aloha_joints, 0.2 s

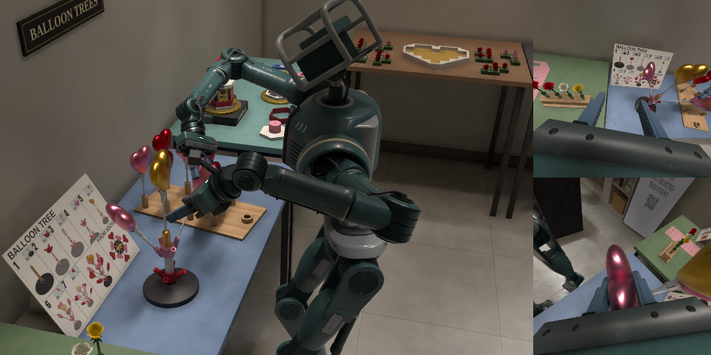R joints 103 34 -103 106 -38 43 -93, 389 47 341, -21 77 -60, 69 55 47, 37. L joints 58 113 -36 113 -55 56 -17, 401 426 483, 72 -32 -62, -40 -91 0, 57. Torso joints 434. Base. Camera 239 1537 1217, -2 -86 -51, -100 1 1
[1.014, 1.965, -0.635, 1.977, -0.967, 0.986, -0.293, 0.52, 1.802, 0.591, -1.801, 1.844, -0.662, 0.748, -1.627, 0.33, 0.434, 0.000, 0.000, 0.000]

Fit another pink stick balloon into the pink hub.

[1.014, 1.965, -0.634, 1.977, -0.967, 0.986, -0.293, 0.52, 1.782, 0.577, -1.804, 1.825, -0.670, 0.742, -1.640, 0.31, 0.434, 0.000, 0.000, 0.000]
